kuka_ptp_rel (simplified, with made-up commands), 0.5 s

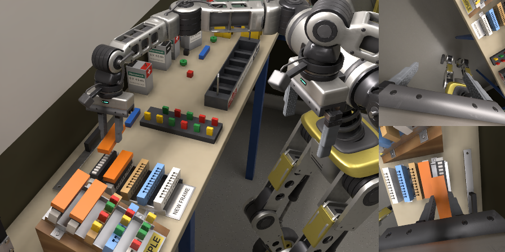R joints 91 19 -89 56 -86 80 -17, 604 -106 981, 11 17 -98, 81 -59 -1, 30. L joints -5 128 40 112 -42 100 -138, 298 272 1221, 0 0 -100, 0 -100 0, 110. Torso joints 418. Base. Camera 688 782 1735, -24 -73 -64, -95 32 0

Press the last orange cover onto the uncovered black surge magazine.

R: PTP_REL {A1 -2.31, A2 -11.84, A3 -0.10, A4 -19.26, A5 -0.24, A6 -2.17, A7 -4.20}
R: GRIP(0.2)
L: PTP_REL {A1 0.03, A2 -0.09, A3 -0.03, A4 0.02, A5 -0.04, A6 0.03, A7 -0.02}
